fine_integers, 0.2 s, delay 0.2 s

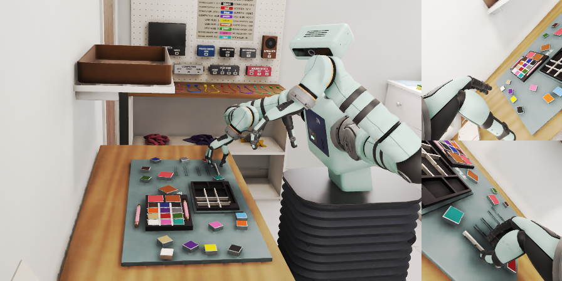R 448 -116 40, 0 -1 -100, 100 -1 0, 18, tips 13 24 104, 18 55 105, 4 54 105. L 402 399 292, 0 0 -100, -100 0 0, 81, tips 13 10 103, 18 -89 104, 3 -89 105. Base. Camera 712 1386 626, -15 -94 -31, -99 14 5
44799,-11647,3976,22284,22047,-64,1808,1280,2378,10434,1792,5457,10549,367,5436,10547,40182,39867,29223,22196,-22213,-24,8060,1271,990,10345,1783,-8867,10439,348,-8889,10523,0,0,0

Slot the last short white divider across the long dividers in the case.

44776,-11636,2575,22277,22062,-68,277,1288,3046,10437,1794,4485,10560,368,4476,10554,41147,37528,20441,21731,-22639,-50,5117,1288,-801,10459,1772,-6977,10563,352,-6981,10525,0,-1,0
